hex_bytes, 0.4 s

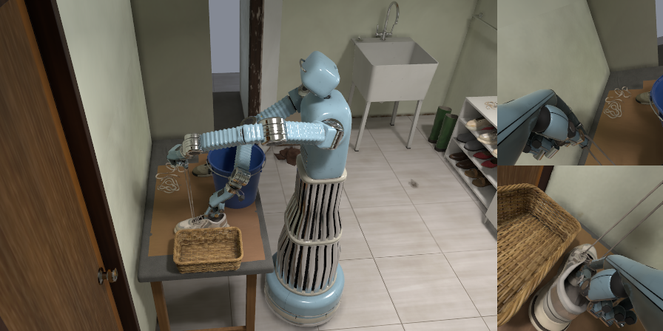R -111 1387 1420, 32 95 3, -95 32 -4, 0, tips 34 119 86, 31 166 127, 6 63 69, -9 58 63, -21 58 57. L -249 1068 1389, 24 97 6, 74 -14 -66, 0, tips 16 -84 125, 19 -93 128, 6 -70 80, -10 -65 57, -22 -62 51. Camera 1477, 1 61 79, 100 -1 0

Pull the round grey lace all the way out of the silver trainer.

7F87FC81D800800800FFF80080080080281180A80080080080080080080080080080B80A7DA800800800FFF800800800800800800800800800800800800800800800
